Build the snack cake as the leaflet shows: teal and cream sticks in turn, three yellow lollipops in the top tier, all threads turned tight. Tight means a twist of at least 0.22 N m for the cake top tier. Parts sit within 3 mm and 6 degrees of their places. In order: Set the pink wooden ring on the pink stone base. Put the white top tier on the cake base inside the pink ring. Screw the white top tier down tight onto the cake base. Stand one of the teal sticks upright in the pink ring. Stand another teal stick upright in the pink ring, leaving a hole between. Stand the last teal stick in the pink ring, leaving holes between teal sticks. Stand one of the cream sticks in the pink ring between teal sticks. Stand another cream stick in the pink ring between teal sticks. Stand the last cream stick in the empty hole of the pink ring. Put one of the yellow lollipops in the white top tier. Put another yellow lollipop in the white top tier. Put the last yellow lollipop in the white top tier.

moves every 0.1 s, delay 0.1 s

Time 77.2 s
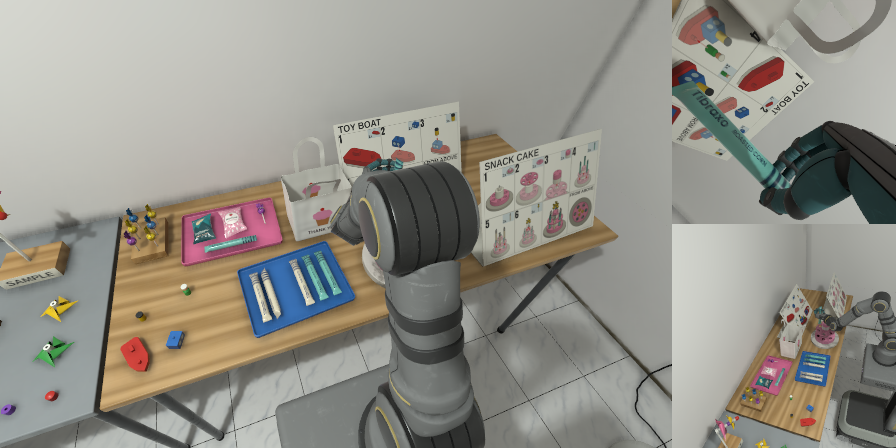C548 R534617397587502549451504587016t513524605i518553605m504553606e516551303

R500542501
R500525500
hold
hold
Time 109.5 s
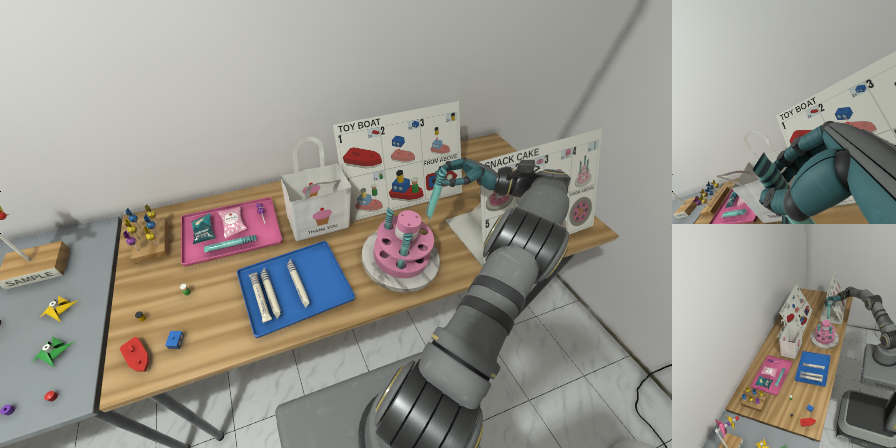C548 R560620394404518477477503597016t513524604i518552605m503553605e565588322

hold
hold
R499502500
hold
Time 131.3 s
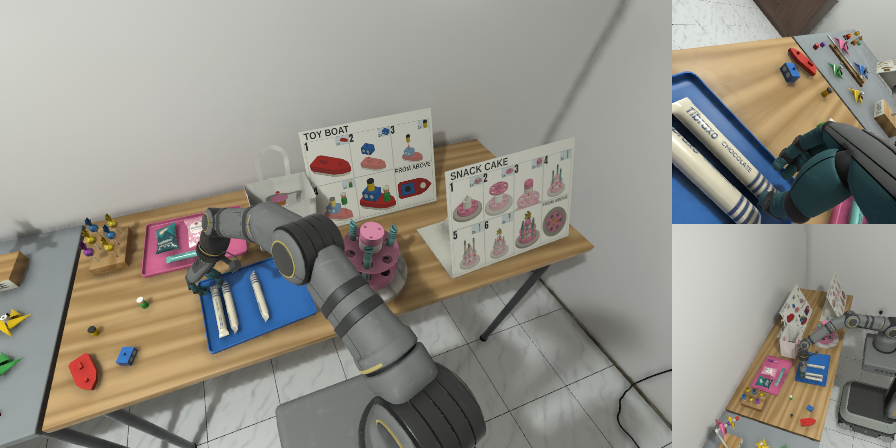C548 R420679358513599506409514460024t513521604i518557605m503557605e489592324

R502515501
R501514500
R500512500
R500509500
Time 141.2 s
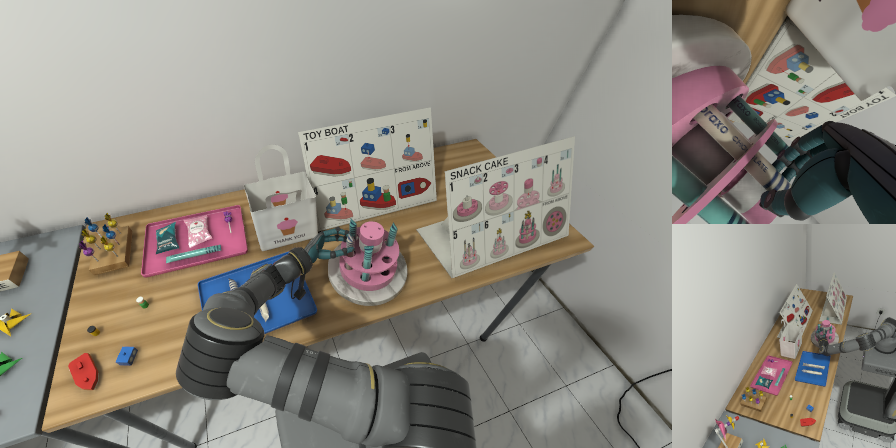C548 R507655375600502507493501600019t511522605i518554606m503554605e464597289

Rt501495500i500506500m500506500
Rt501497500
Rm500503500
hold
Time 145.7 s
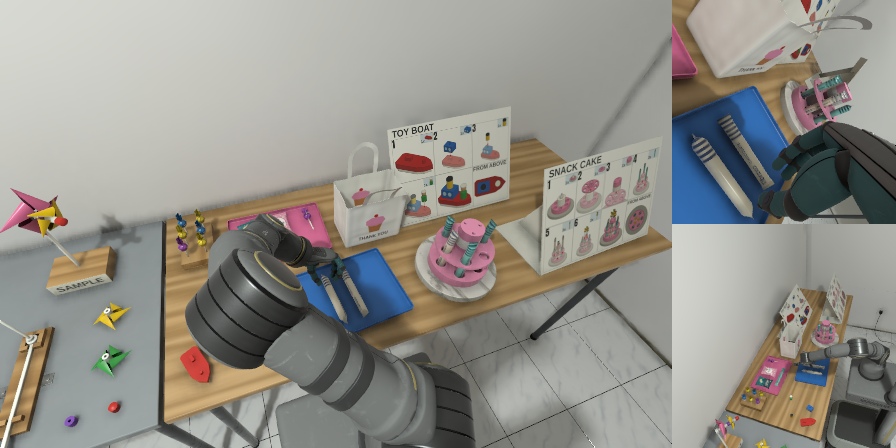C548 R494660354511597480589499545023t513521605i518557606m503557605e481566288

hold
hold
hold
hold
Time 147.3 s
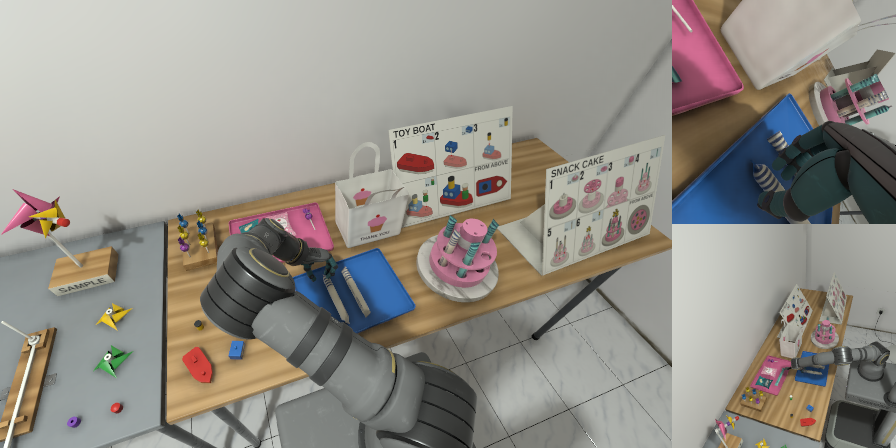C548 R489678368507598484591500541023t513521605i518557606m503557605e474583301

hold
R510503499
R518507498
R518512498500501500500
R512515499
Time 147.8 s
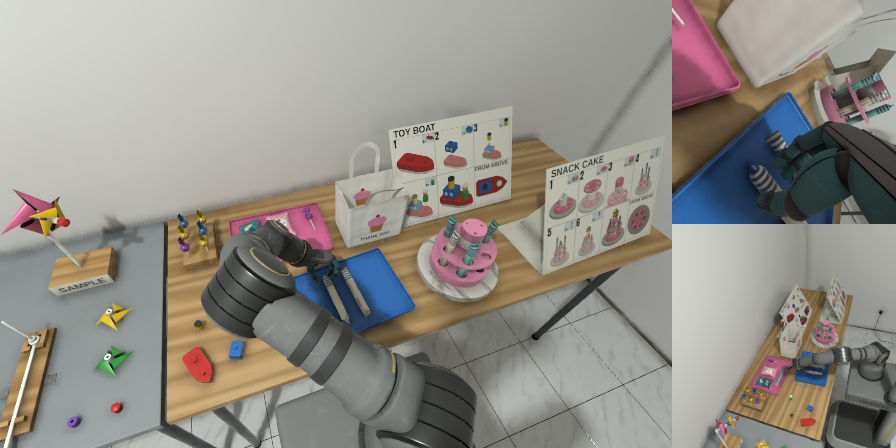C548 R492679367507598484591500540023t513521605i518557606m503557605e474583301

R505518499
R502517500
R501513500
hold
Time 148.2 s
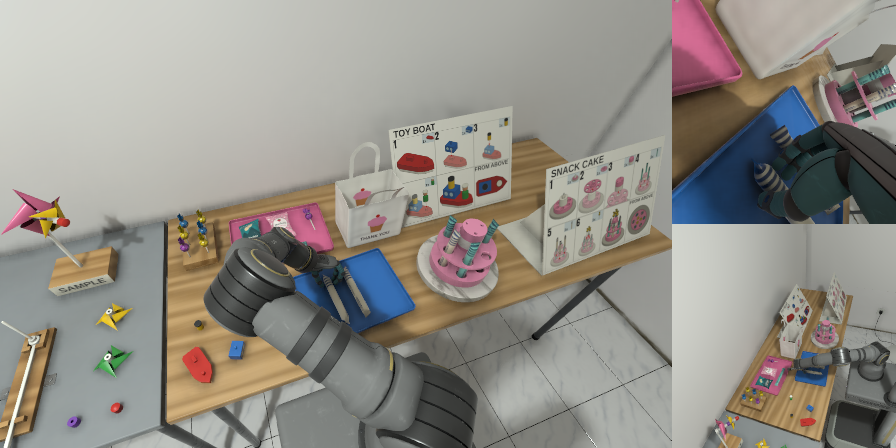C548 R494685367507598484592500540023t513521605i518557606m503557605e473586303

hold
Rt500504500i500496500m500497500
R501500500t500506500i500494500m500494500
Rt500507500i500493500
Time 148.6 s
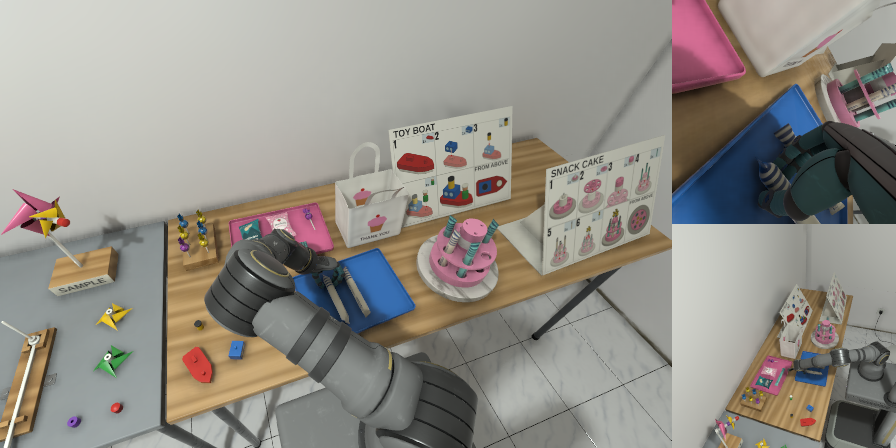C548 R494686367507598484592500540020t513523605i518556606m503556606e473587303

Ri500493500
Rt500505499i499497499m500498499
Rt500507498i499496499
Ri499497498
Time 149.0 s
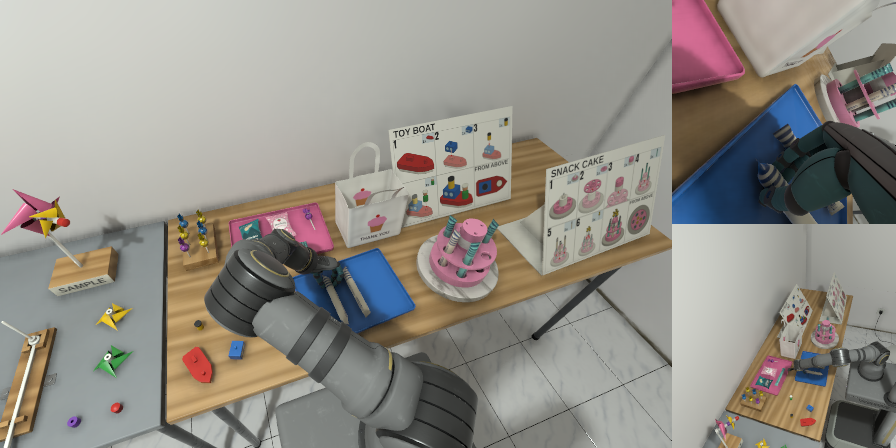C548 R494686367507598484592500540016t513524606i518553606m503553606e473587303

hold
hold
hold
hold
Re507493507
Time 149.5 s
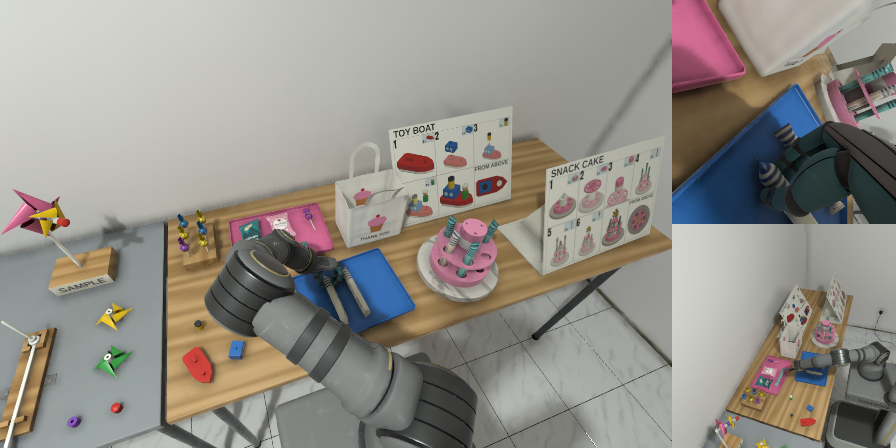C548 R494686367507598484592500540016t513525605i517553605m503554606e473587303

Re515487515
Re523482522
Re527482524
Re529484525
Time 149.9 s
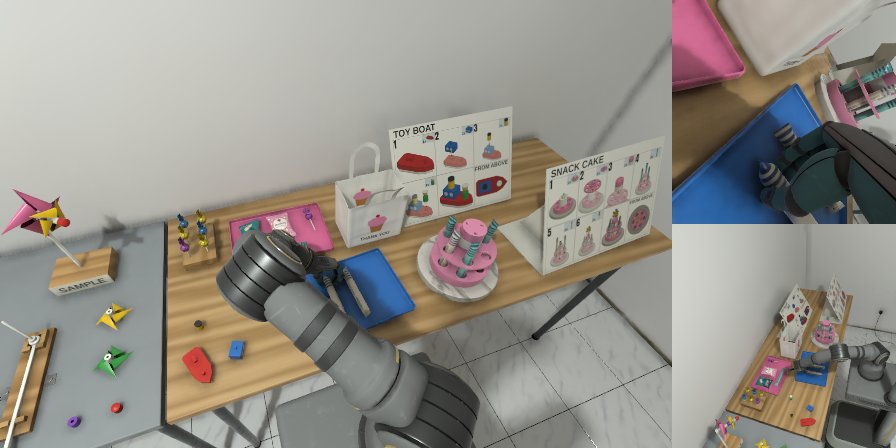C548 R494686367507598484592500540015t513525605i517553605m503553606e477584307

Re531486525
R500499501e531488524
R500488501e527485515
R501473501e523478503
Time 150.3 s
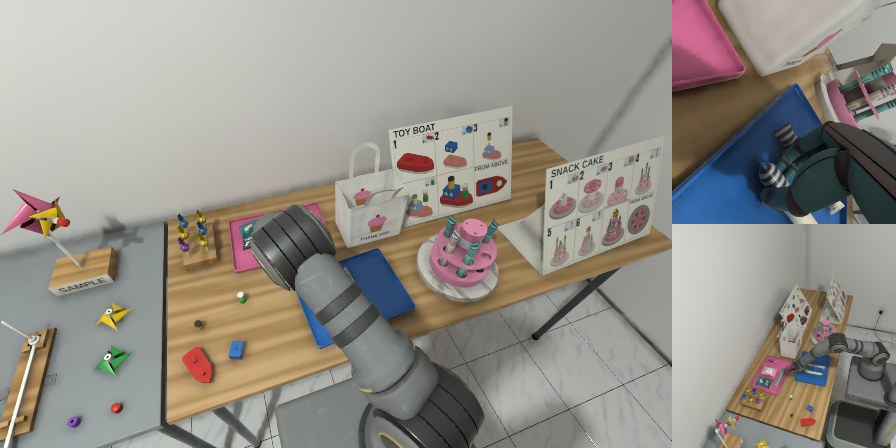C548 R494686367507598484592500540015t513525605i517553605m503553606e486579314

R508461502501503506500
R518454504502508513500
R532454507504514522500
R542455509507518529500
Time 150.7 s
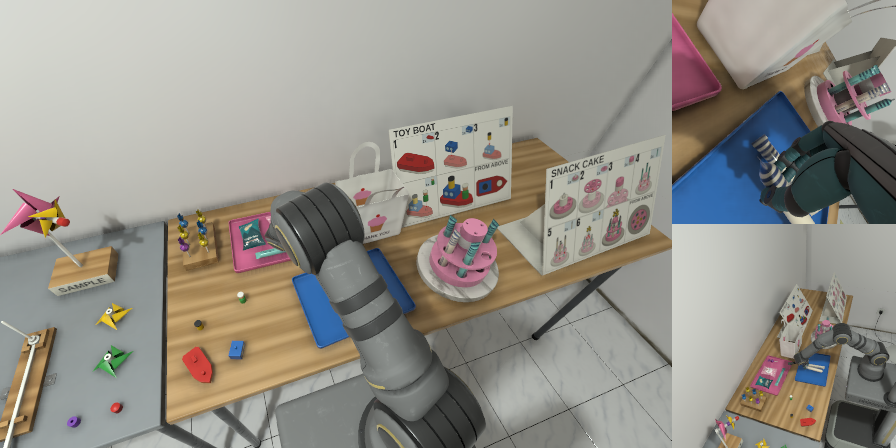C548 R497674367498599485593507536015t513525605i517553605m503554606e495570314

R550455509512520532500
R554454509516520532500
R556452509521519529500
R557452510525518525500
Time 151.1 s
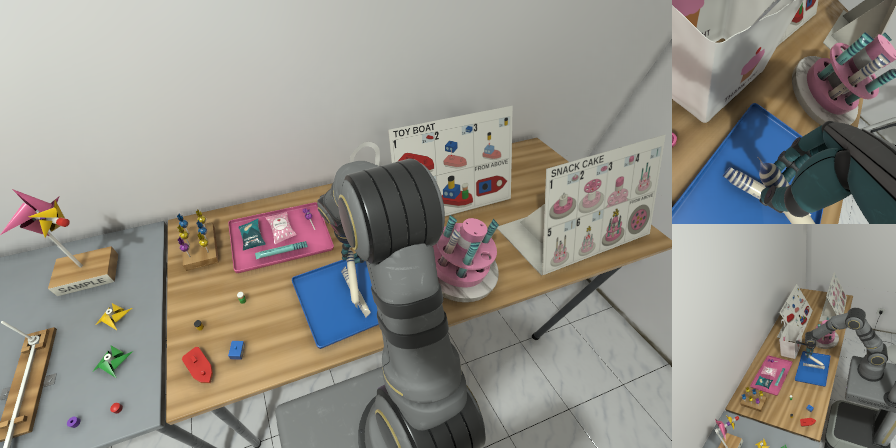C548 R510659371463593502591536519015t513525605i517553605m503554606e512555307

R557451510528516520500
R556452510529515514500
R555452509530513508500
R554452510530512503500
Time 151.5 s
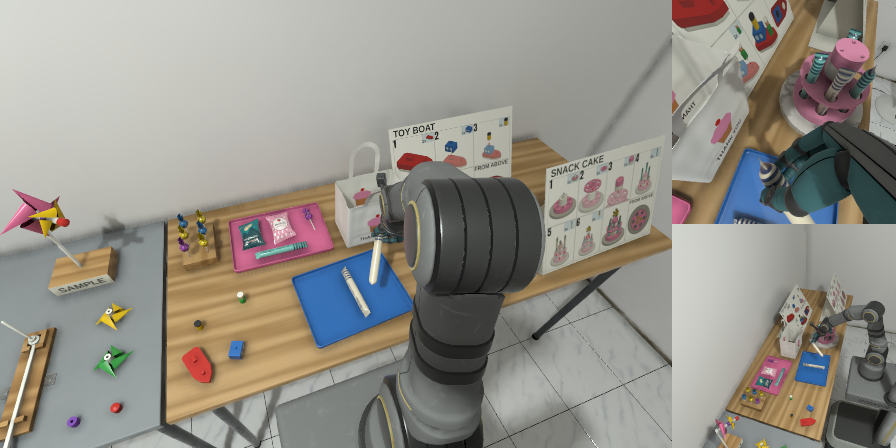C548 R528643375447577536585550516015t513525605i517553605m503554606e525546293

R553452510530511499500
R553452510530510495500
R553452511529509492500
R553452511528509489500
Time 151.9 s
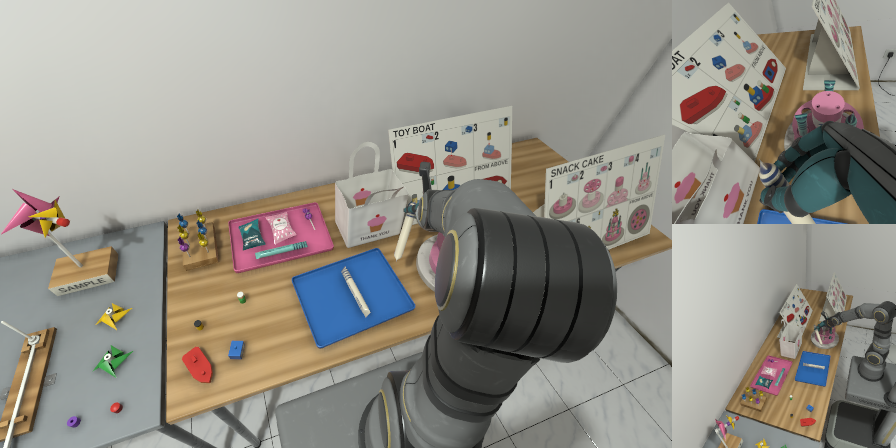C548 R545628379454560565587543522015t513525605i517553605m503554606e529544281

R553452512527509487500
R554452512526509485500
R554452512525508485500
R553453512524508485500
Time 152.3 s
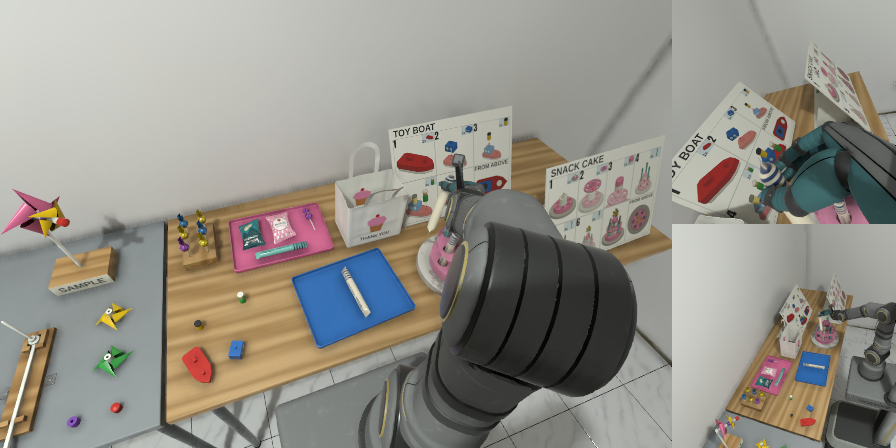C548 R562611384468543584594523524015t513525605i517553605m503554606e529544277

R555457508523508485500
R557463503521509485500
R554485490516510488500
R547509476511510492500
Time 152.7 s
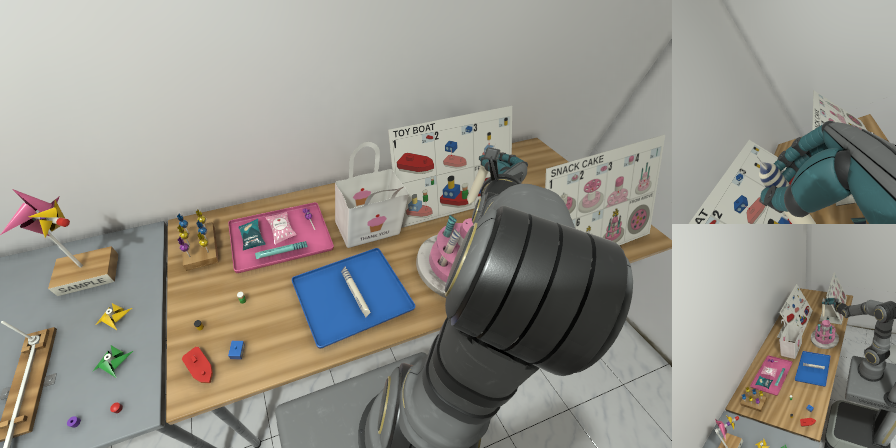C548 R580597386482525595598502518015t513525605i517553605m503554606e531544280

R537532465506510497500
R528547462504509500500e517505521
R518555470
R509560482
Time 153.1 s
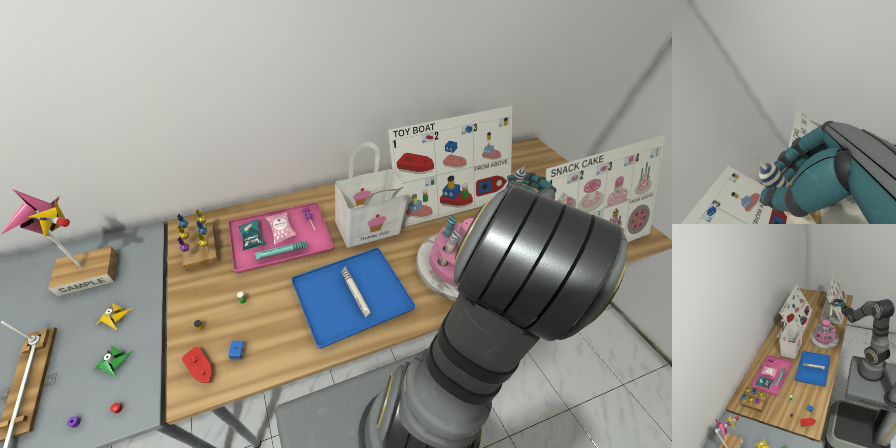C548 R593607376493518598600497508015t513525605i517553605m503554606e534545286

R503562493
R500561498t499506498i501497499
R500547500
R500528500
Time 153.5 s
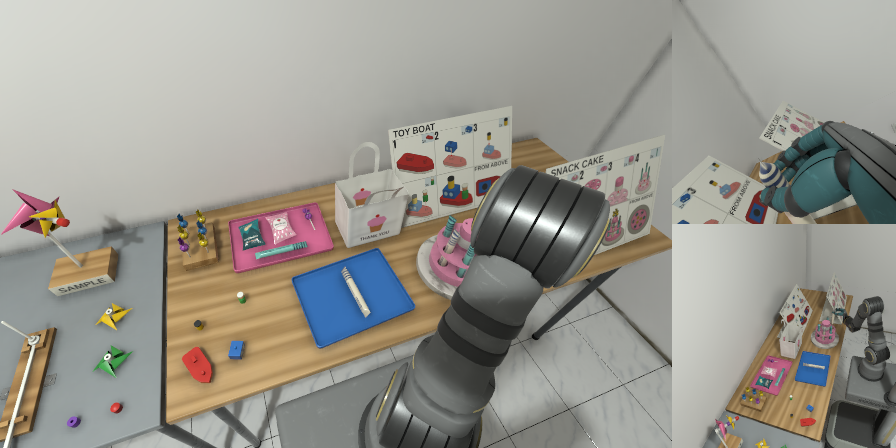C548 R594626373494517598600497507016t512525605i518553605m503554606e543551299

hold
hold
hold
hold
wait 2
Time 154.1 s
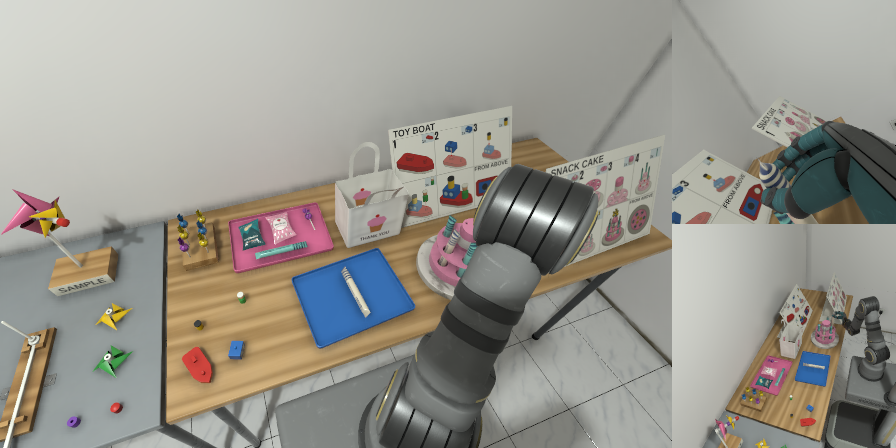C548 R594631373494517598600497506016t512525605i518553605m503554606e546555305

R499500501
hold
Rt501506499m500497499
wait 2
R499500500499501501500
R499502498498501502500
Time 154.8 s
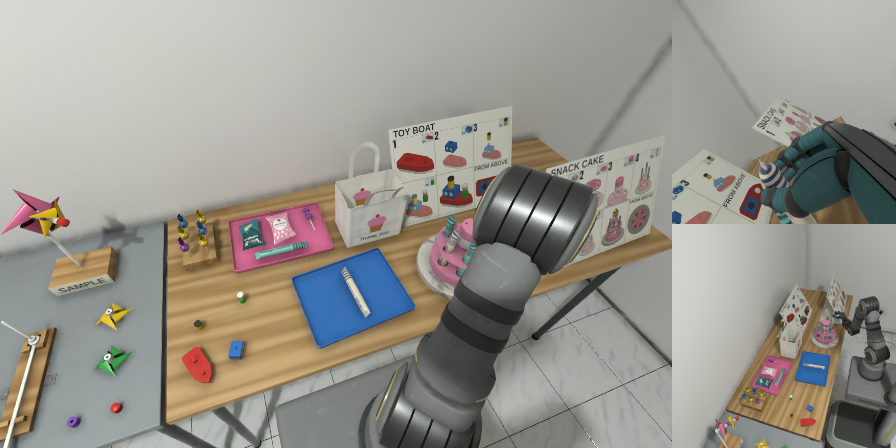C548 R594631373494517598600497506016t512525605i518553605m503554606e546555305

R499503497496500504500
R499505496495500505500
R500506497
R500507499497500502500
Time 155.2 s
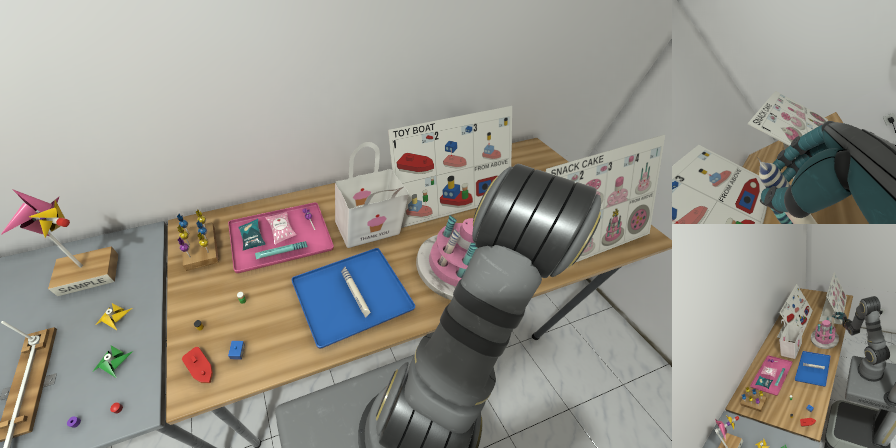C548 R594632372494521598600502506016t512525605i518553605m503554606e545554304

R500507500
R500508500
R500498501500500500500
hold
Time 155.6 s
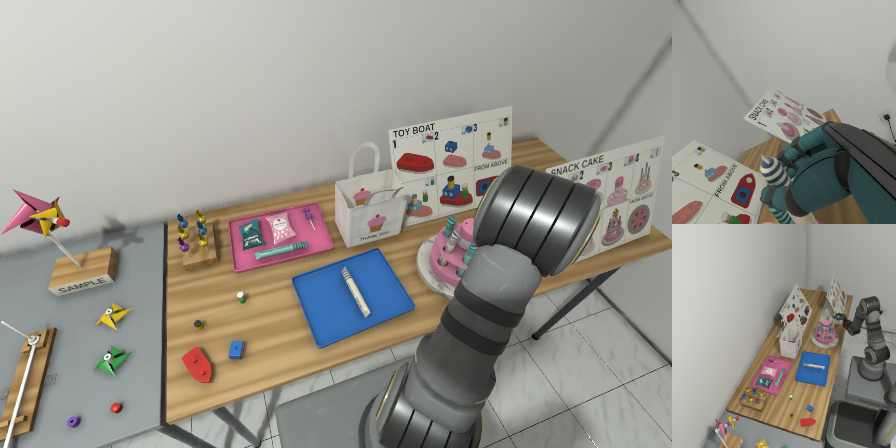C548 R594634372494523597600503506011t513528604i518551605m503552605e546554304

Ri499498500
hold
hold
Rt500501500i500499500m500499500
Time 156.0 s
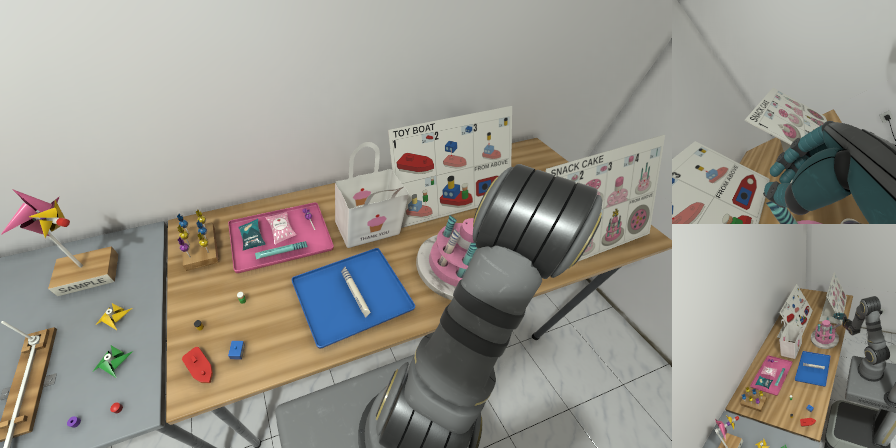C548 R594633372494522597600503506007t513531604i517549605m503551605e545554303

R499499500i500499500
R499497498t500500501i500500501m500498501
R499496497t500502501i500497501m500496501
Rt500503500i500496500m500495500
R500498499t500505500i500494500m500494500
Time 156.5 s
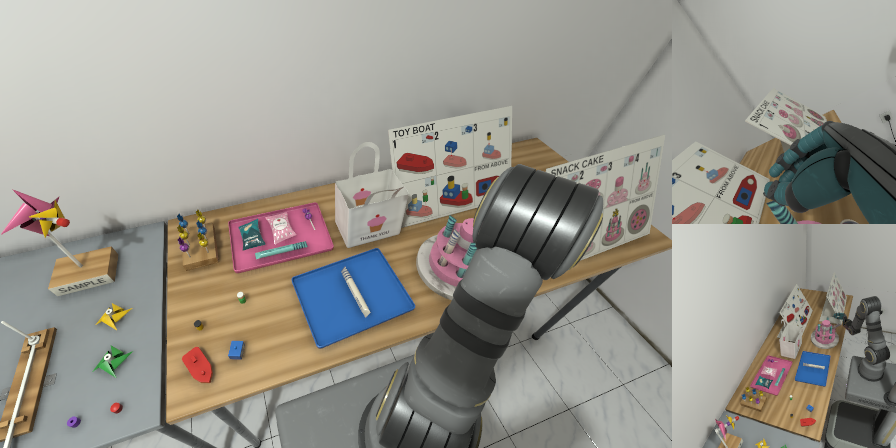C548 R594632371494522597600503506005t513531605i517549606m503549606e545553302

Rt500502500i500497500m500499500
Rt500504499i500497499m500498499
Rt500505498i500496498m500498499
hold
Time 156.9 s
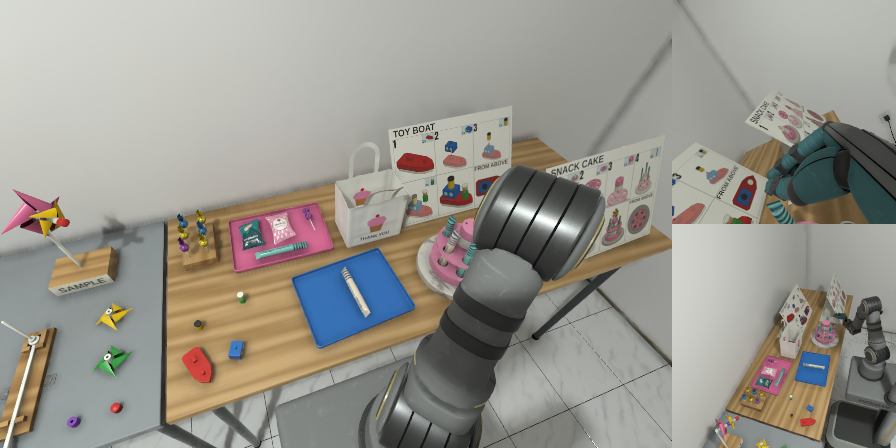C548 R594632371494522597600503506000t513535605i518544606m503545605e545553302

R500501501500499500500
R500503501
R500506501
R500507501
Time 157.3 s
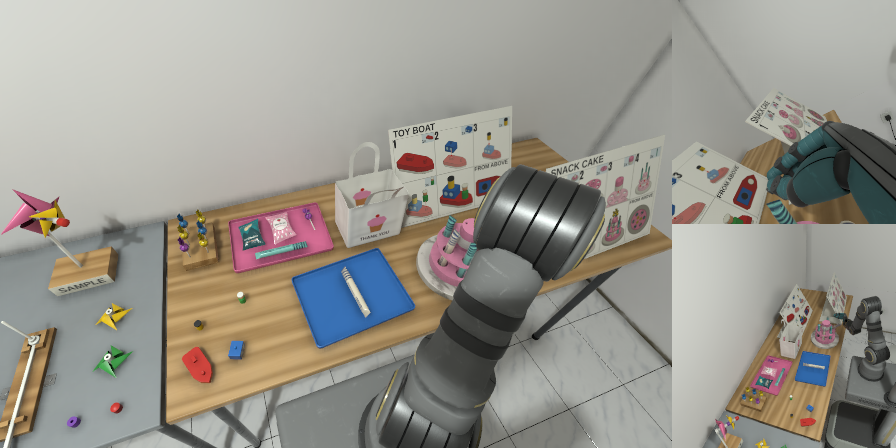C548 R594632371493522597600503507000t512536604i518544605m503543605e545553302

R499508501
R500507501
R500508500
R500508500
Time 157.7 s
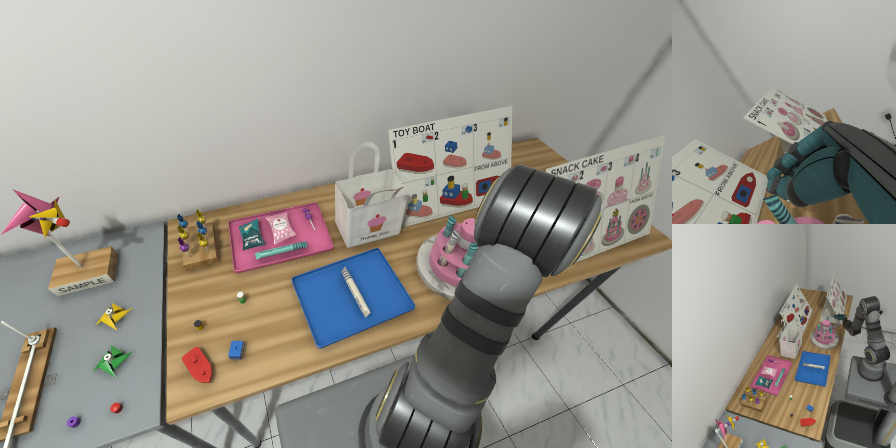C548 R594635371493522597600503507000t512536604i518544605m503543605e546554304

R500508500
R500507501
R500508501
R500507501
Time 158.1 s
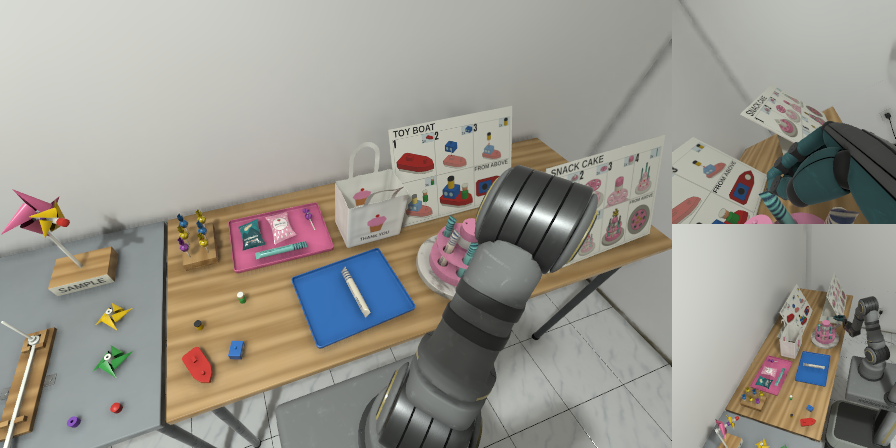C548 R594637371493522597600503507000t512536604i518544605m503543605e548556306

R500508501
R500507501
R500507501
R500508501
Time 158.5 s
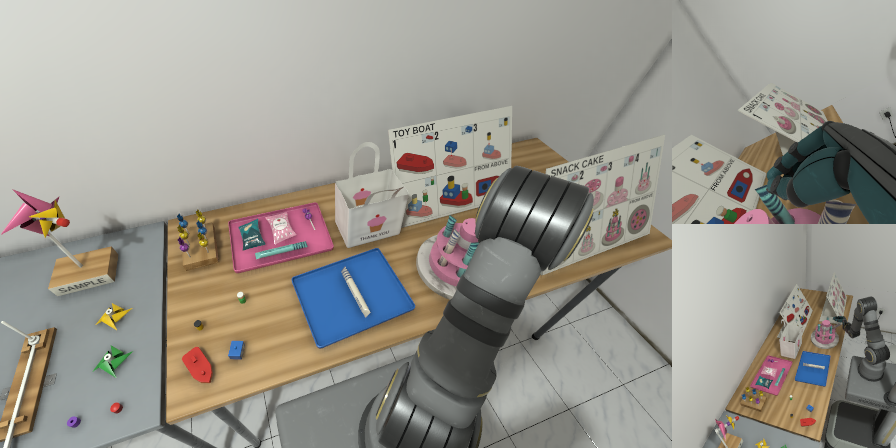C548 R594640371493522597600503507000t512536604i518544605m503543605e549558308

R500508501
R500508501
R500508500
R500508500
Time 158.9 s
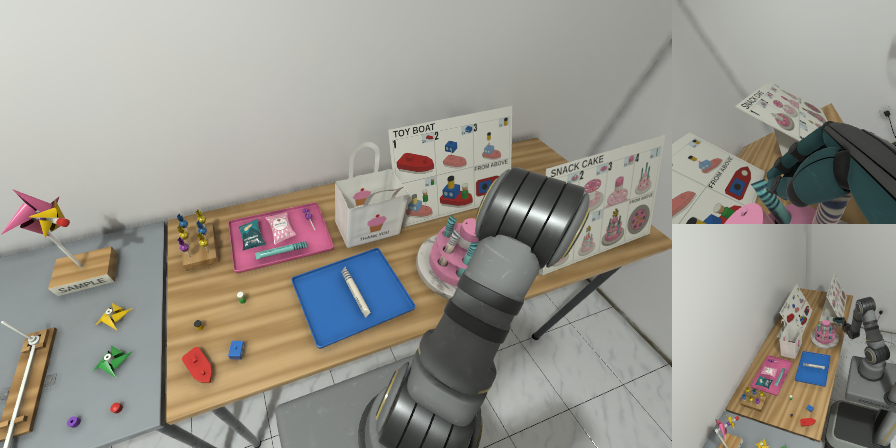C548 R594642371493522597600503507000t512536604i518544605m503543605e550560310

R500506501
R500504501
hold
hold
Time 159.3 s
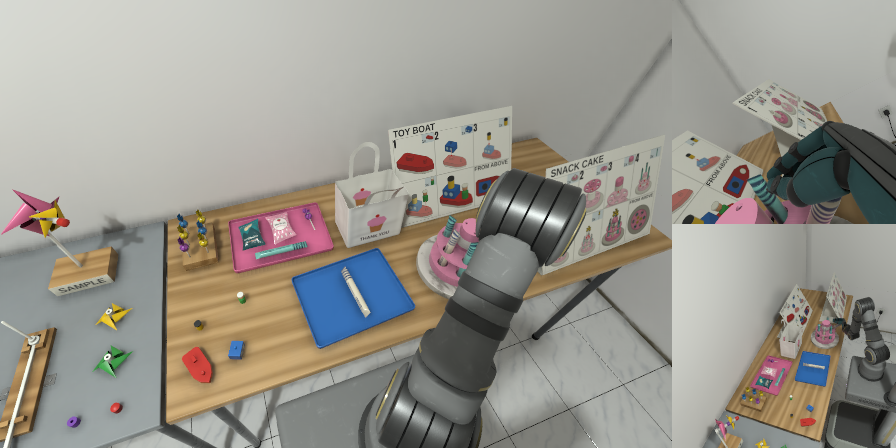C548 R594644371493522597600503507000t512536604i518544605m503543605e551561311

hold
Rt501502500i500498500m500501500
Rt500494501i500506501m500508501
Rt500484501i501516501m500514501
Rt500481500i500518500m500514500
Rm500513500
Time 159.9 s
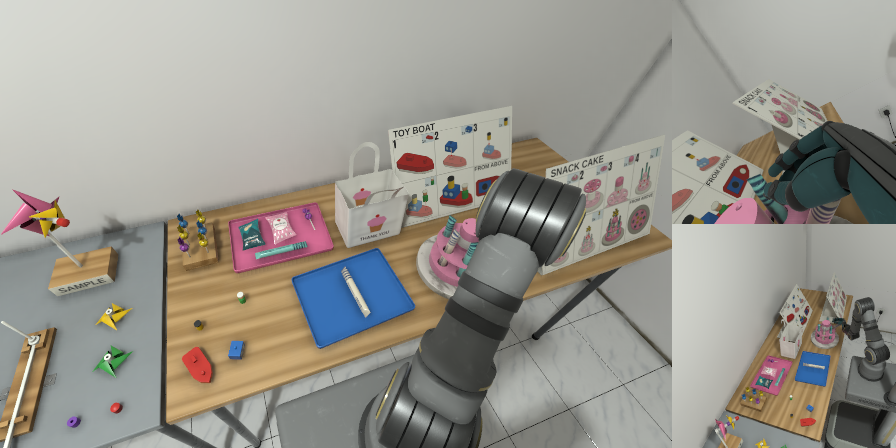C548 R594644372493522597600503507013t512527605i518553606m503553606e551562312

Ri499506499
hold
hold
hold
hold
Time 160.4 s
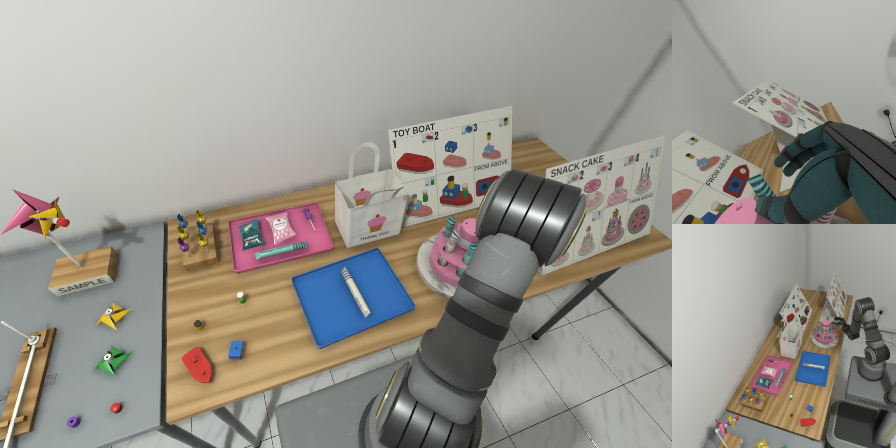C548 R594644372493522597600503507033t513516604i518562605m503563606e551562312

R500502498500498497500
R501506492502493493500
R501510486504489489500
R501512482505486487500
R500513481505485486500
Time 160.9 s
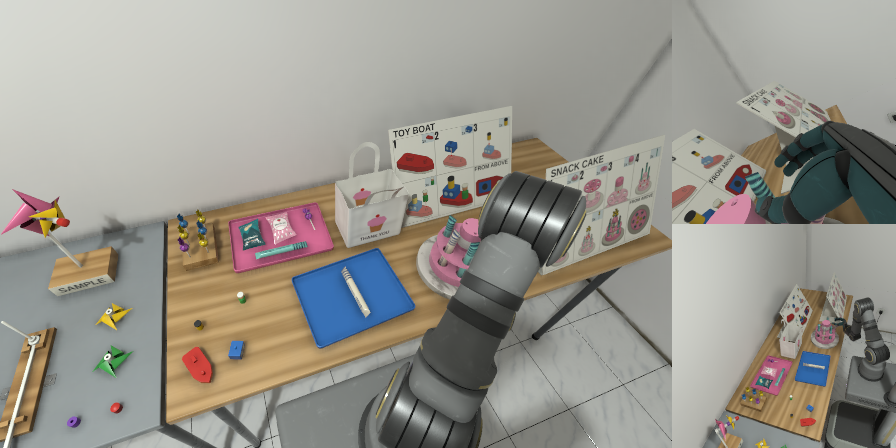C548 R594646370489521597599497512034t513516604i518562605m503563606e553564313

R501513480505485485500
R500512483505487487500
R500508488504491492500
hold
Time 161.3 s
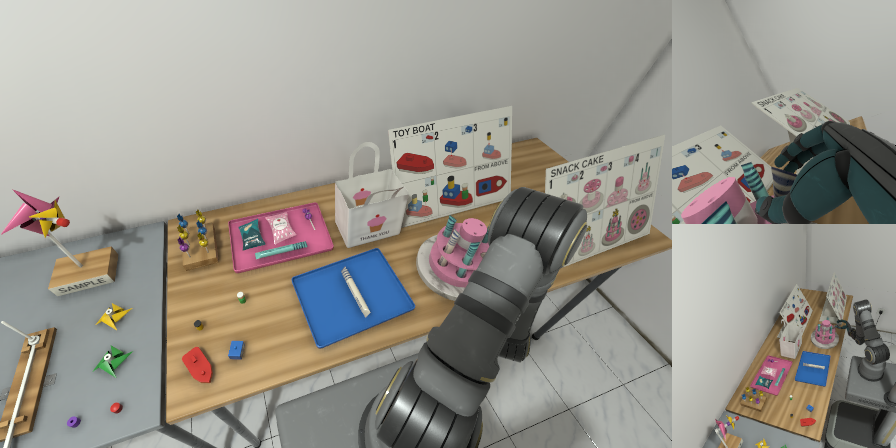C548 R594650363477519595594480527034t513516604i518562605m503563606e561574317

hold
hold
hold
R500500502500501499500
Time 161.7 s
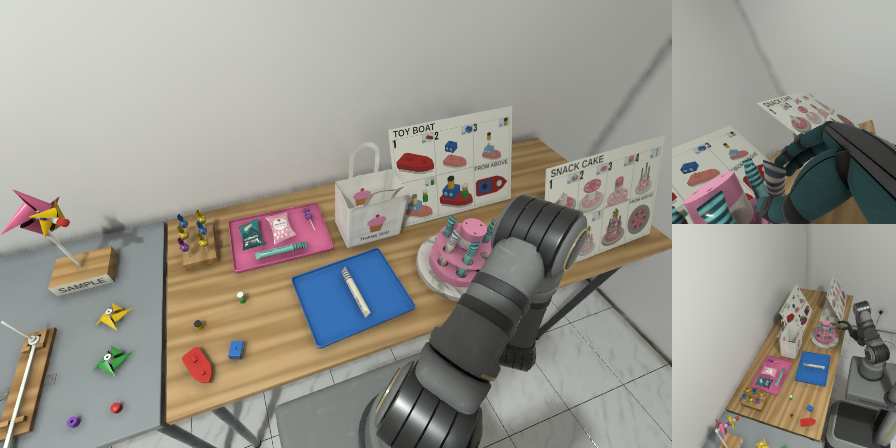C548 R594651362473518595592477531034t513516604i518562605m503563606e563576317

Rt500503500i500497500m500497500
R499501502t500506500i500495500m500494500
Ri500495500
Rt500504500i500495500m500494500
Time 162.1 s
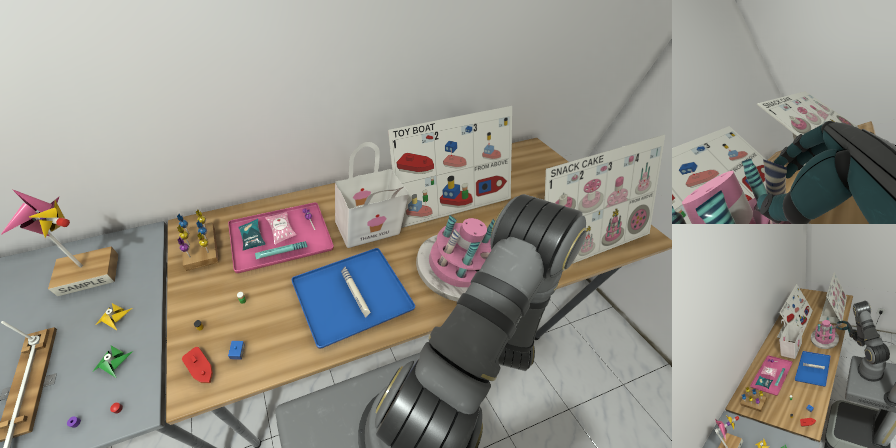C548 R594651362474518595592476530026t513520604i518559605m503559606e563577318

R500500501t500504500i500495500m500494500
Ri500495500m500494500
Rt500504500i500495500m500494500
Rt500499500i500495500m500499499
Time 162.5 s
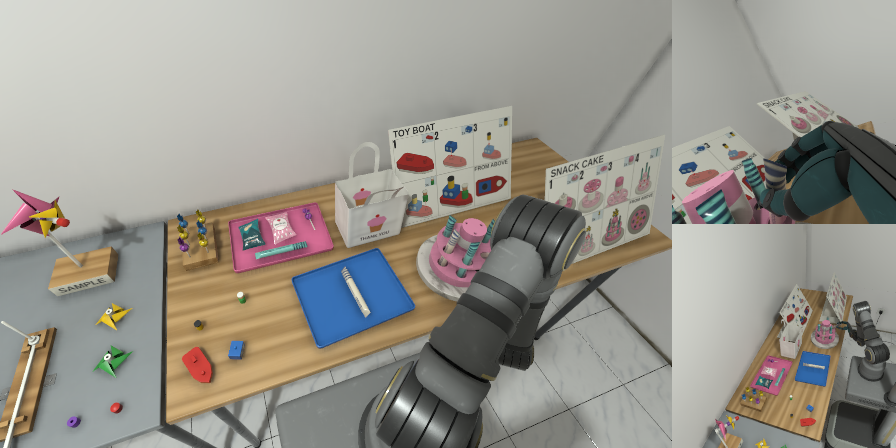C548 R594651362474518595592476530017t513523604i517553605m503553606e563577318

Ri500494500
Rt500504499i500498499m501497499
Rt501508498i500497498m501496499
Rt500506499i500499499
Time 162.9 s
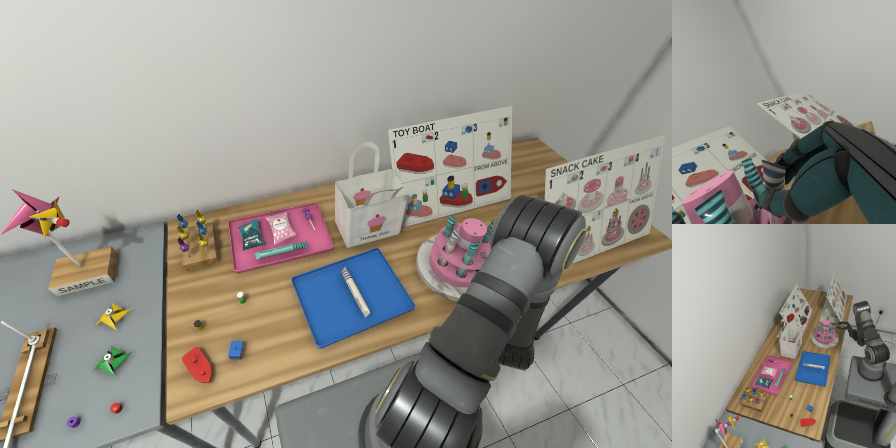C548 R594651362474518595592476530016t513523604i518551606m503551605e563577318

hold
hold
R500495501496497498500
R501491503491494498500
R503487505486490497500
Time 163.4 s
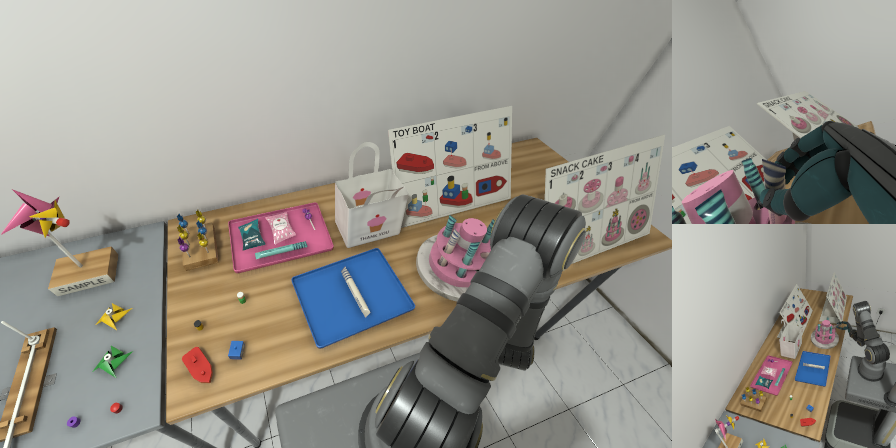C548 R594651362474519595592476530015t513523604i518551606m504551605e562576318

R503485508482487496500
R504486511480485496500i500497499
R503487513479485496500t500506499
R503488514479485496500
